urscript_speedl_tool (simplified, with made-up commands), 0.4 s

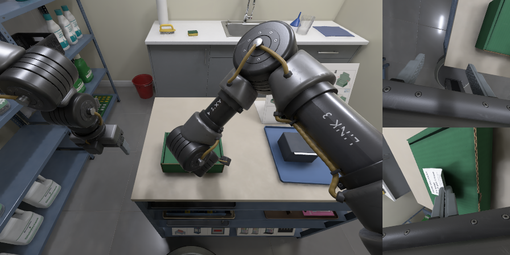R 26 538 366, 0 76 65, -1 65 -76, 0. L -245 433 293, 1 98 18, 100 0 -2, 80. Base. Head 0 48. Camera 1526, 0 74 67, 100 0 0

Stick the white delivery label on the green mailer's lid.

right: speedl(in_tool([0.000, 0.009, 0.013, 0.00, 0.00, 0.00]), a=5)
right: rq_move(213)
left: speedl(in_tool([0.000, 0.000, 0.000, 0.00, 0.00, 0.00]), a=5)
left: rq_move(70)
set_base([0.000, 0.000, 0.000])
set_head([0.00, 0.00])
